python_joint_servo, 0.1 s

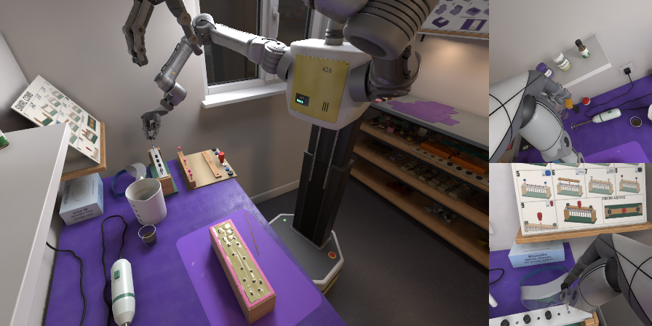R joints 86 96 -115 104 -149 18 -49, 602 -506 191, 40 42 -81, 75 -66 3, 0, tips 16 38 134, 18 62 136, 7 47 73, -11 45 65. L joints 110 38 -62 88 78 -98 72, 675 -6 606, 0 0 -100, -100 0 0, 104, tips 9 10 133, 25 -112 135, 6 -113 135, -11 -113 131. Torso joints 881. Base. Camera 893 461 687, -54 -61 -58, -74 67 -1
right.servo_j([1.506, 1.676, -2.011, 1.811, -2.598, 0.322, -0.858])
right.gripper.move(0.000)
right.move_thumb(0.016, 0.038, 0.134)
right.move_index(0.018, 0.062, 0.136)
right.move_middle(0.007, 0.047, 0.073)
right.move_ring(-0.011, 0.045, 0.065)
left.servo_j([1.925, 0.666, -1.082, 1.537, 1.365, -1.709, 1.254])
left.gripper.move(0.104)
left.move_thumb(0.009, 0.010, 0.133)
left.move_index(0.025, -0.112, 0.135)
left.move_middle(0.006, -0.113, 0.135)
left.move_ring(-0.011, -0.113, 0.131)
torso.move(0.881)
base.move(0.000, 0.000, 0.000)

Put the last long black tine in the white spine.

right.servo_j([1.417, 1.674, -1.924, 1.808, -2.616, 0.331, -0.855])
right.move_thumb(0.018, 0.044, 0.132)
right.move_index(0.018, 0.057, 0.135)
right.move_ring(-0.011, 0.045, 0.064)
left.servo_j([1.924, 0.666, -1.082, 1.540, 1.365, -1.709, 1.257])
